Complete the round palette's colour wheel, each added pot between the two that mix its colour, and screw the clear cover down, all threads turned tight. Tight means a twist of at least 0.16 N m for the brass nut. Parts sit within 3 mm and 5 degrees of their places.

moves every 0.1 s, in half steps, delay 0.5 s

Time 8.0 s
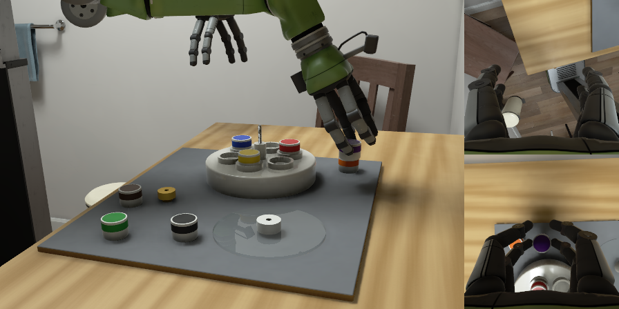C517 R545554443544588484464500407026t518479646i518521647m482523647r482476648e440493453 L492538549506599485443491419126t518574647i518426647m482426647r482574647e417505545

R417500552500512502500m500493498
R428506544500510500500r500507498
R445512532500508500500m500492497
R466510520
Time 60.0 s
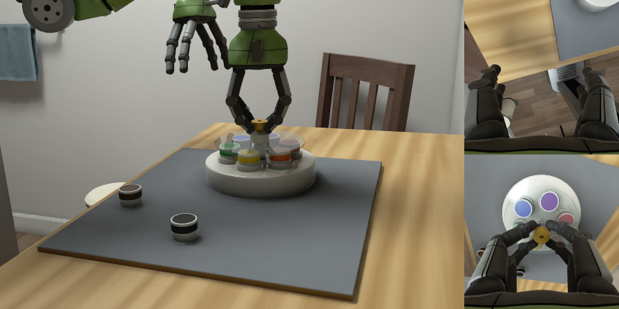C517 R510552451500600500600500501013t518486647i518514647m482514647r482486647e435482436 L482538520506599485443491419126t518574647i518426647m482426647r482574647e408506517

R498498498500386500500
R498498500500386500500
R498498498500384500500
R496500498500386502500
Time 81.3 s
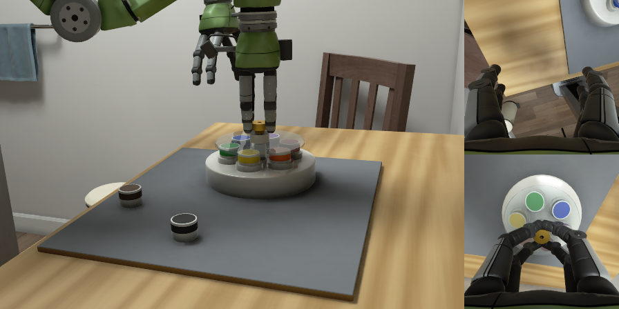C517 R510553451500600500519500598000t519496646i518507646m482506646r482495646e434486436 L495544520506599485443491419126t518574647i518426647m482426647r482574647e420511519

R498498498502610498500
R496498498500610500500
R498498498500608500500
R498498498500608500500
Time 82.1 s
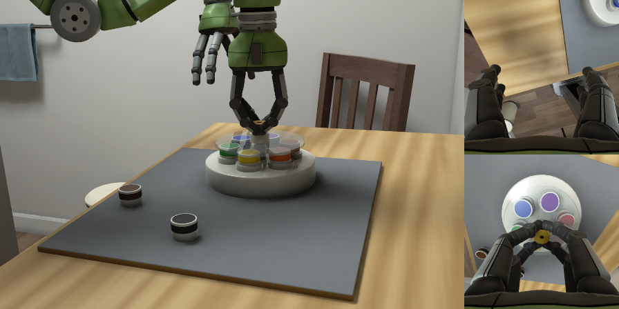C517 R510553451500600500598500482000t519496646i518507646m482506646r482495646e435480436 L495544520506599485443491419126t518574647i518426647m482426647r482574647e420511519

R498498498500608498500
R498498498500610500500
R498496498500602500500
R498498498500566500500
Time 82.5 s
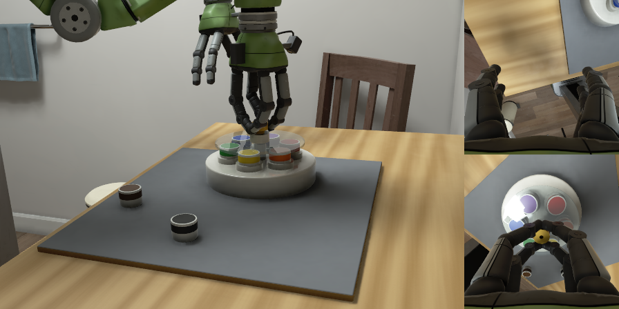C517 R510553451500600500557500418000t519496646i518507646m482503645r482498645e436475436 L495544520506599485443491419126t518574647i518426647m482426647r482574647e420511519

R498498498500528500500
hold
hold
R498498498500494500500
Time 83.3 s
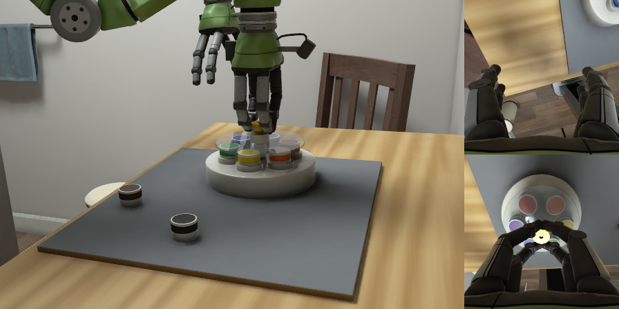C517 R510553451500600500464500407000t519496646i518507646m482503645r482498645e435475436 L495544520506599485443491419126t518574647i518426647m482426647r482574647e420511519

R498496500502394500500t499491501i500508501m500512503r500489502
R498500498500388500500t500496501i500504501
R496500498500388500500t500499500i500501500m500501500r500499500
R496498498500388500500t500501500i500499500
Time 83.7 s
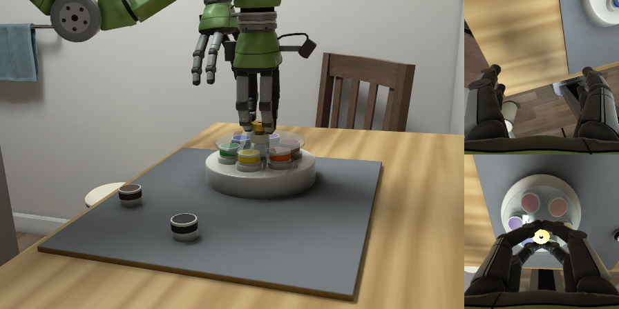C517 R510553451500600500490500401000t519492645i518508646m482505644r482494645e435476436 L495544520506599485443491419126t518574647i518426647m482426647r482574647e420511519

R496498498500388500500t500502500m500498500r500502500
R498498498500388500500
R498500500500388500500m500499500
R498500498500388500500
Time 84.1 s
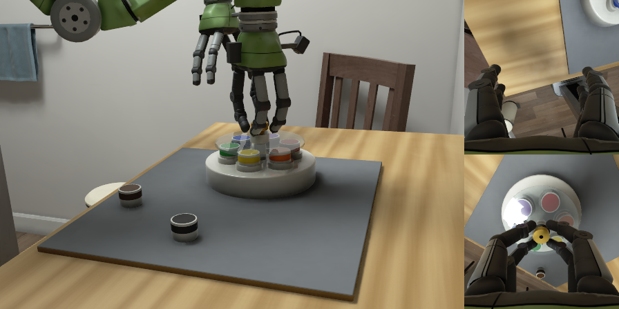C517 R510553451500600500554500416015t518484647i518515647m482516647r482484647e435478436 L495544520506599485443491419126t518574647i518426647m482426647r482574647e420511519

R498498498500388500500
R498498498500386500500
R496498500502388500500
R496500498500388500500
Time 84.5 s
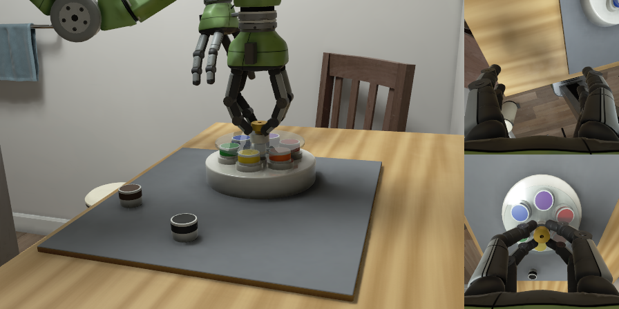C517 R510553451500600500598500480012t518486647i518514647m482515647r482486647e435481436 L495544520506599485443491419126t518574647i518426647m482426647r482574647e420511519

R498498498500388500500
R498498500500386500500
R498498498500388500500
R496500498500388500500
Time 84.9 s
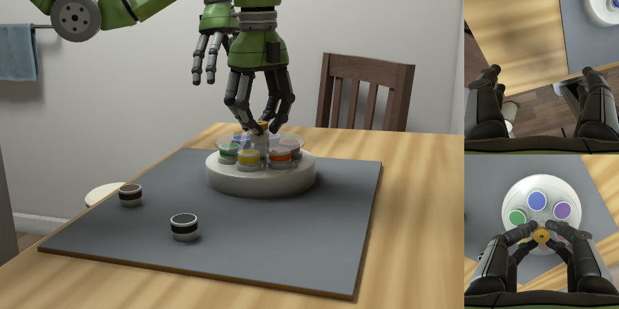C517 R510553451500600500582500557012t518486647i518514647m482514647r482486647e434484436 L495544520506599485443491419126t518574647i518426647m482426647r482574647e420511519

R498498498500388500500
R498498498500388500500
R498498498500388500500
R496498500500388500500
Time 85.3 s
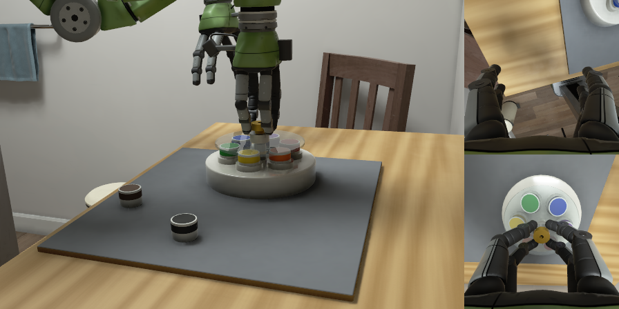C517 R510553451500600500517500599012t518486647i518514647m482514647r482486647e434487436 L495544520506599485443491419126t518574647i518426647m482426647r482574647e420511519

R498498500500388498500
R498500498500386500500
R498498498500394500500
R498498498500432500500
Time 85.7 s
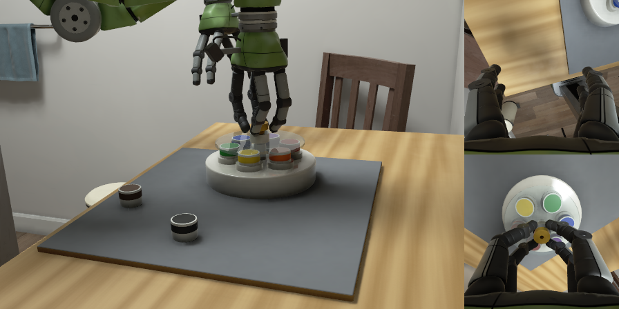C517 R510553451500600500433500575012t518486647i518514647m482514647r482486647e434490436 L495544520506599485443491419126t518574647i518426647m482426647r482574647e420511519

hold
hold
hold
hold
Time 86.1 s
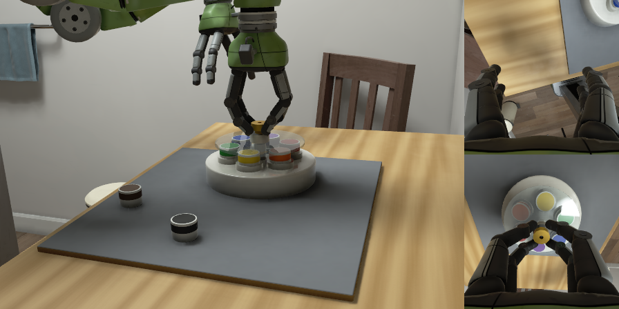C517 R510553451500600500401500514012t518486647i518514647m482514647r482486647e434492436 L495544520506599485443491419126t518574647i518426647m482426647r482574647e420511519

Rt500503500i500497500m500496500r500503500
R498498500502504500500t500505500i500495500m500494500r500505500
R498498500502506500500t500505500i500495500m500494500r500505500
R496498498500506500500t500505500i500495500m500494500r500506500
R496498498500510500500t500500499i500494500m500498500r500506500
R496498498500518500500t500503498i500496498m500495497r500504498
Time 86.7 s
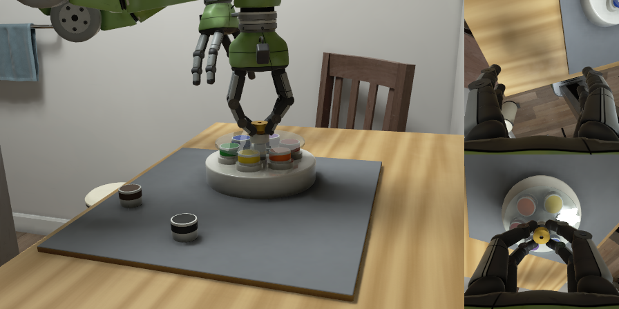C517 R510553451500600500400500494011t518486647i518514647m482514647r482486647e434492436 L495544520506599485443491419126t518574647i518426647m482426647r482574647e420511519

R498498498500544500500t500509496i500490495m500487494r500511494
R498500498500570500500t500514494i500483490m500481490r500518490
R498498498500588498500t500514494i500482490m500480490r500518490
R498496498500596498500t500509496i500486493m500485493r500514493
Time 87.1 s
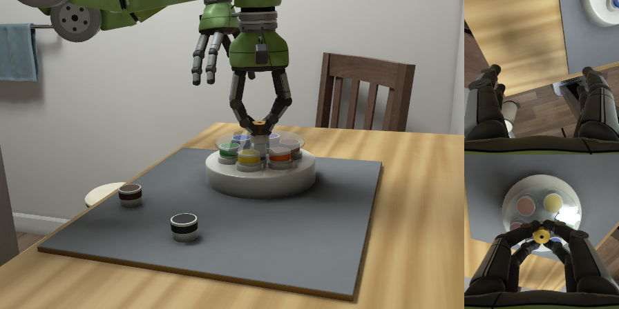C517 R510553451500600500400500497003t518491647i518510647m482509648r482491647e434492435 L495544520506599485443491419126t518574647i518426647m482426647r482574647e420511519

R498496498500598500500t499509495i500485492m500484492r500515492
R498496498500600500500
R498496498500600500500i500484492
R498496498500600500500
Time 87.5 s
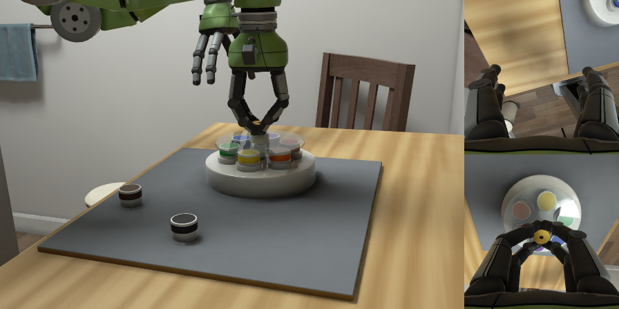C517 R510554452500600500406500534000t519497645i518504645m482503645r482497645e434491435 L495544520506599485443491419126t518574647i518426647m482426647r482574647e420511519

R498496496500600500500
R496496496500600500500
R496496498500600500500
R496496498500600500500t499510495
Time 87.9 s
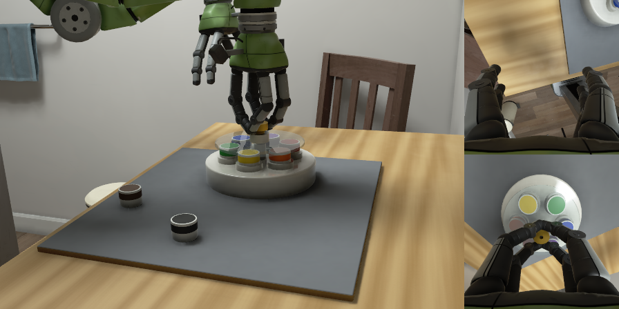C517 R510554452500600500442500582000t520497644i518504645m482503645r482497645e434489436 L495544520506599485443491419126t518574647i518426647m482426647r482574647e420511519

R496496498500600500500
R496498498500598500500e502492500
R496498498500588500500m500482490
R496498498502578500500
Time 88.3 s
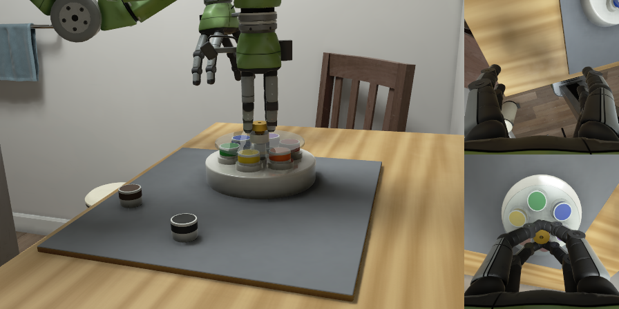C517 R510554452500600500510500600000t519496645i518504645m482504646r482497644e434486436 L495544520506599485443491419126t518574647i518426647m482426647r482574647e420511519

R496500498502570500500
R496500498500568500500
R496500498500568500500
R494500499500568500500
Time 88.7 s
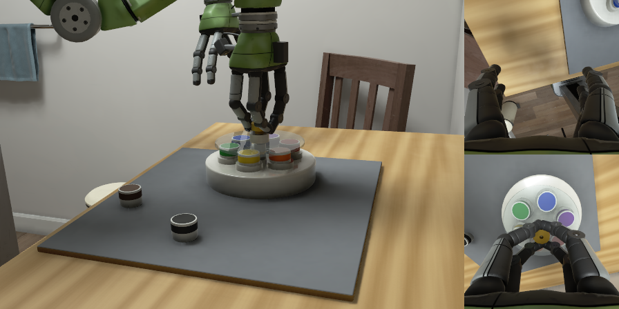C517 R510553452500600500577500564000t519495646i518503645m482506646r482498644e434483436 L495544520506599485443491419126t518574647i518426647m482426647r482574647e420511519

R494500499500568500500m500477488
R496500498500568500500t499514493
R496500498500568500500
R496498498500564500500r500512494
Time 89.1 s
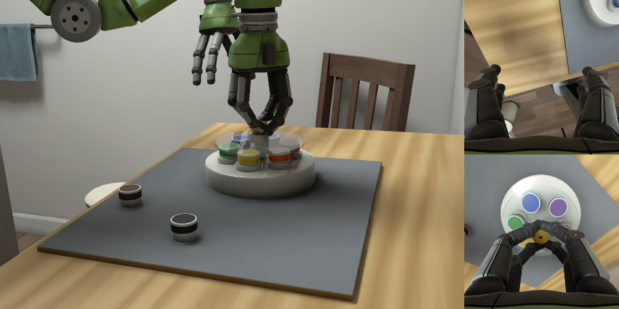C517 R510554451500600500597500525000t519495645i518501644m482508647r482500643e435482436 L495544520506599485443491419126t518574647i518426647m482426647r482574647e420511519

R496498498500542500500
R498498498500518500500i500489494
hold
hold
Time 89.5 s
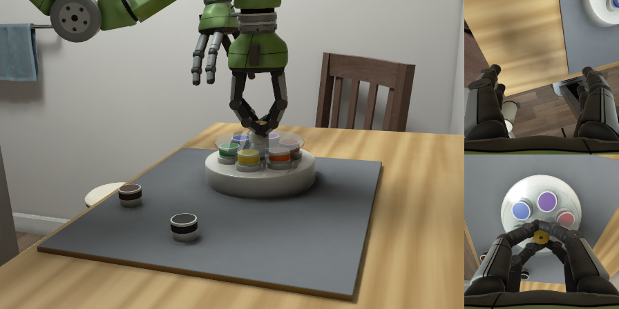C517 R510554451500600500597500477000t519493647i518500643m482509647r482500643e435480436 L495544520506599485443491419126t518574647i518426647m482426647r482574647e420511519

Re494538499
hold
R496498498500522500500
R496498500500560500500
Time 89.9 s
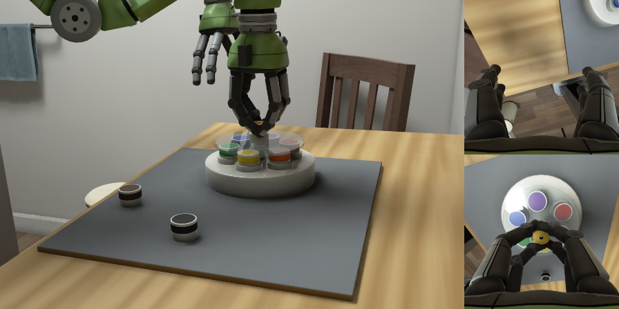C517 R510554451500600500586500450000t519490647i518499643m482510648r482502643e435478436 L495544520506599485443491419126t518574647i518426647m482426647r482574647e420511519

R498498498500566500500
R496498500500540500500
hold
hold
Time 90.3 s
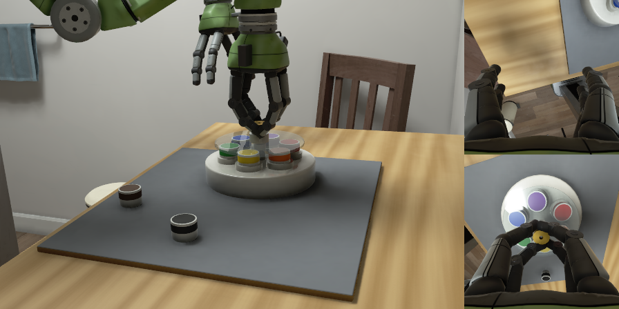C517 R510554451500600500586500449000t519490648i518499643m482511648r482502642e435479436 L495544520506599485443491419126t518574647i518426647m482426647r482574647e420511519

R498498498
Rt500513493i500493496m500479489r500505496
Rt500497498i500511502m500498496r500487502
Rt499479499i500532504m500519498r500467504
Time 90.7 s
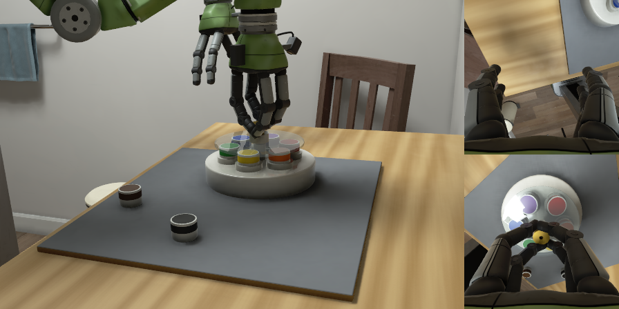C517 R510554451500600501564501423000t519490648i518499643m482511648r482503642e435478436 L495544520506599485443491419126t518574647i518426647m482426647r482574647e420511519

Rt499475500i500539505m500527499r500460505
Rt500479500i500543504r500457505
R496498500i500521500m500513500r500478501
Ri500506500r500494500
R498498498i500498500r500502500
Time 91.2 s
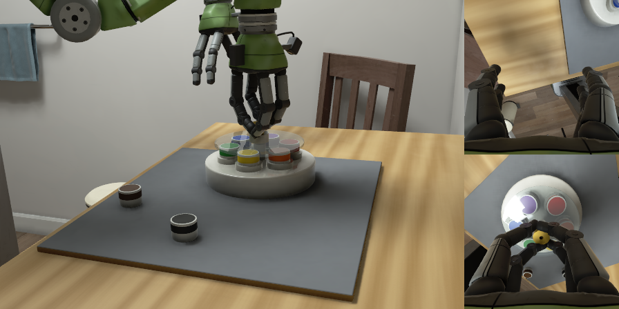C517 R510554451500600500564500423000t519488647i518499642m482511648r482502641e435478436 L495544520506599485443491419126t518574647i518426647m482426647r482574647e420511519

hold
hold
R496496498
hold
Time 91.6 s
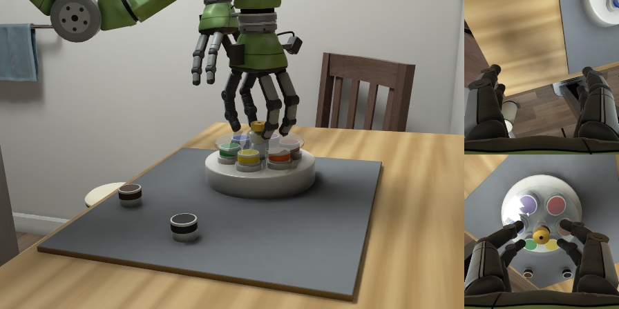C517 R510554451500600500563500423061t519463647i518540646m482536647r482460647e435477436 L495544520506599485443491419126t518574647i518426647m482426647r482574647e420511519

R496488498
R494470499500500498500
R486454498501500492500
R471446493504500481500
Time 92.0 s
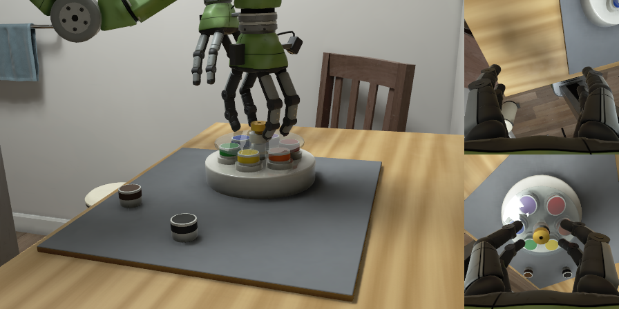C517 R510554451500600500563500423060t519462647i518538647m482538647r482462647e435477436 L495544520506599485443491419126t518574647i518426647m482426647r482574647e420511519

R456452489505500475500
R446462488507500471500
R442474488507500469500
R438482487507500469500
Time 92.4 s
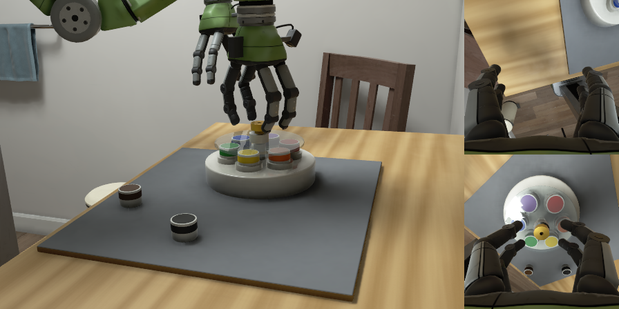C517 R509550451501600500563499423060t519462647i518538647m482538647r482462647e434477435 L495544520506599485443491419126t518574647i518426647m482426647r482574647e420511519

R442490486505500475500
R450494487504500481500
R467498492503500490500
R483500496
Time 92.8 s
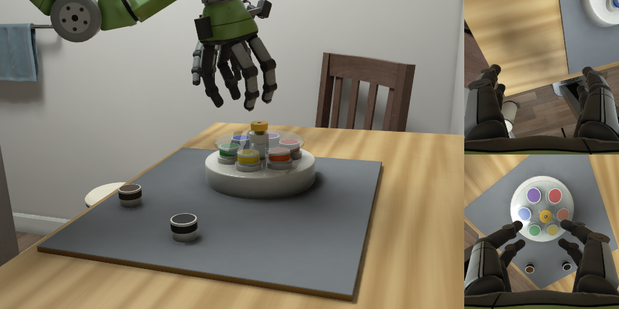C517 R501541450520598504562491422060t519462647i518538647m482538647r482462647e416479432 L495544520506599485443491419126t518574647i518426647m482426647r482574647e420511519

Re502554500
Re506552501
Re506554501
R496498500500500498500
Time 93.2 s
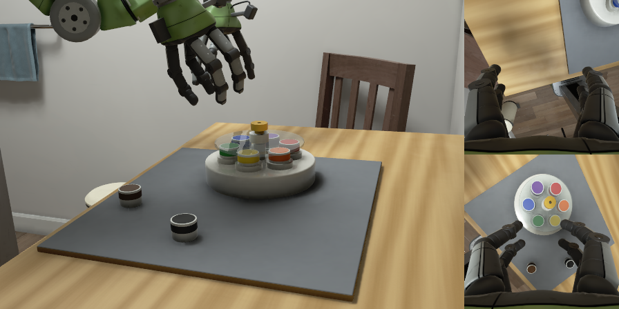C517 R491538447536593508560483422060t519462647i518538647m482538647r482462647e395487427 L495544520506599485443491419126t518574647i518426647m482426647r482574647e421511519

hold
hold
hold
hold
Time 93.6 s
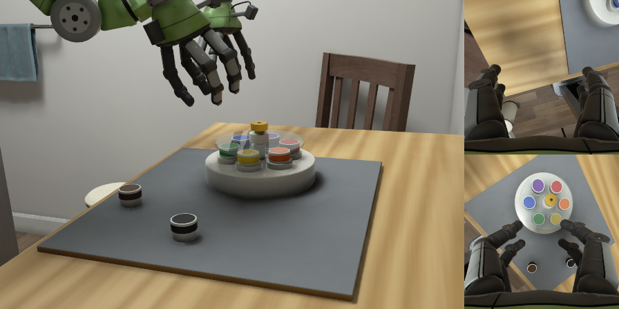C517 R490538447536593508560483422060t519462647i518538647m482538647r482462647e392489427 L495544520506599485443491419126t518574647i518426647m482426647r482574647e421511519

hold
hold
hold
hold
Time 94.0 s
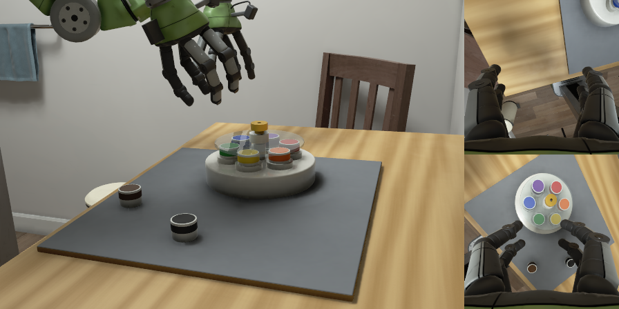C517 R490538447537593508560483422060t519462647i518538647m482538647r482462647e392489427 L495544520506599485443491419126t518574647i518426647m482426647r482574647e421511519

hold
hold
hold
hold
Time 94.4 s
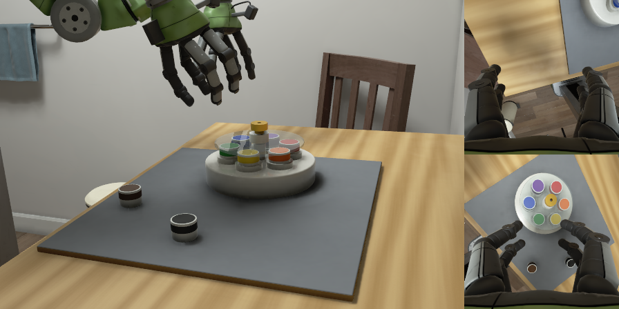C517 R490538447537593508560483422060t519462647i518538647m482538647r482462647e392489427 L495544520506599485443491419126t518574647i518426647m482426647r482574647e421511519

hold
hold
hold
hold
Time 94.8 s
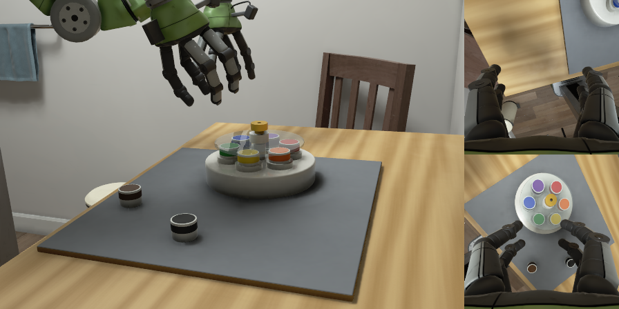C517 R490538447537593508560483422060t519462647i518538647m482538647r482462647e392489427 L495544520506599485443491419126t518574647i518426647m482426647r482574647e421511519

done
